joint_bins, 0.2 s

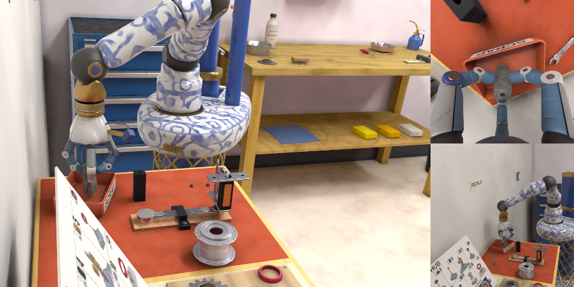R joints 146 -52 119 99 52 62 -11, 540 -61 59, 0 0 -100, 83 -55 0, 23, tips 0 -19 132, 17 10 132, -18 10 132. Torso joints 509. Base. Camera 1398 366 555, -91 -16 -39, -21 97 9

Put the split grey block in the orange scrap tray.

130 125 131 128 131 125 126 14 128 128 128 128 128 128 128 128 128 128 128 128 128
